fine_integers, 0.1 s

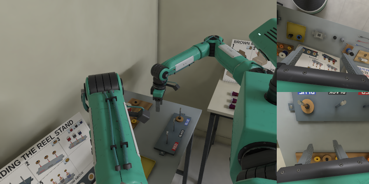R 505 -284 913, 0 1 -100, -9 100 1, 56. L 464 285 1169, 0 0 -100, 0 100 0, 110. Base. Camera 228 643 1644, 33 -77 -55, -93 -37 -3
50458,-28362,91282,-1364,31386,133,5586,46436,28507,116886,-2,-31405,-4,11000,0,0,0

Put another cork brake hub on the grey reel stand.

54916,-30952,90787,-1359,31336,72,5586,46434,28542,116846,2,-31406,5,11000,-2,0,-2
